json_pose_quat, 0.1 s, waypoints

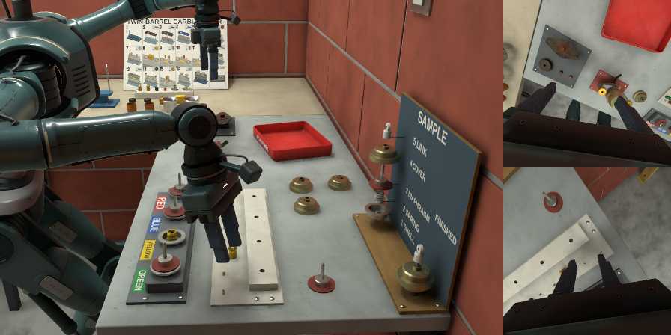R 341 -561 74, 20 -15 -97, -61 -79 0, 39. L 466 120 205, 0 0 -100, 0 -100 0, 110. Base. Camera 186 -1189 504, 27 87 -41, 96 -29 0
{"right": {"position": [0.341, -0.561, 0.074], "rotation": [0.041, 0.938, -0.322, 0.119], "gripper": 0.039}, "left": {"position": [0.466, 0.120, 0.205], "rotation": [0.000, -1.000, -0.001, 0.000], "gripper": 0.110}, "base": [0.000, 0.000, 0.000]}

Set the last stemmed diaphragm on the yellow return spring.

{"right": {"position": [0.440, -0.592, 0.069], "rotation": [0.014, 0.908, -0.417, 0.043]}, "left": {"position": [0.465, 0.120, 0.205]}}
